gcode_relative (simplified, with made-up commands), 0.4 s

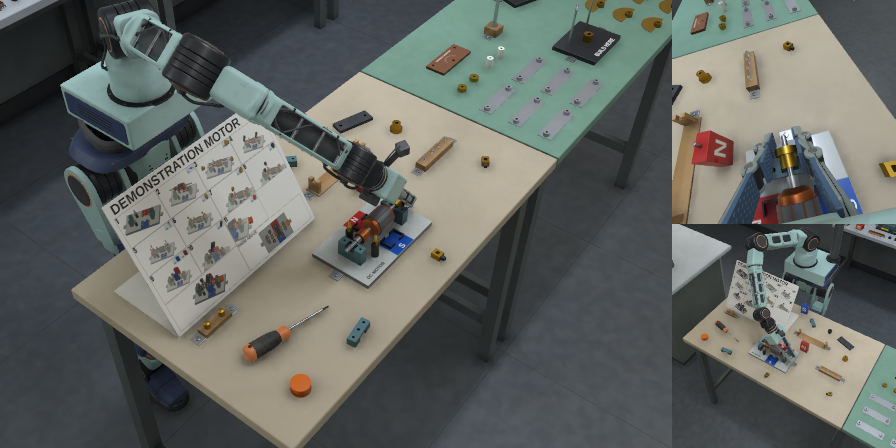R 571 231 57, 0 64 -77, 100 0 0, 29. Base. Camera 1276 -914 1301, -43 56 -71, 79 61 0

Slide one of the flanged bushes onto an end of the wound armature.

G91 G1 X0.3 Y-7.8 Z-0.3 A0.0 B0.0 C0.0 S27.2
